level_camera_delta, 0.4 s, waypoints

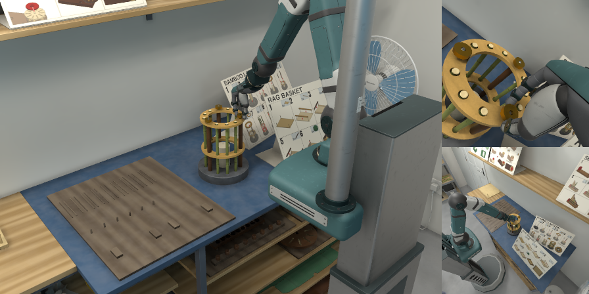R 57 666 1442, 0 100 0, -49 0 87, 9, tips 10 30 125, 21 63 126, 7 45 69. Base. Camera 1764, -1 48 88, 100 2 0

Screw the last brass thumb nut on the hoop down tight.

R500500500500500500499t508498500i494503500m500500500 B500500500
